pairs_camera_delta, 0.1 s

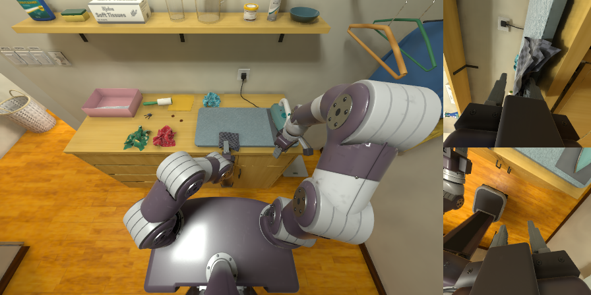R 262 20 660, 1 54 84, 82 -48 31, 44. L 26 -12 886, 0 -82 57, 0 57 82, 44. Base. Head 0 57. Camera 1677, 0 -54 -84

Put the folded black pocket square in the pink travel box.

R: position x=+0 y=+0 z=+0 | L: position x=+1 y=+4 z=-3 grip=+3 | base forward=+0 left=+0 turn_left=+0.0
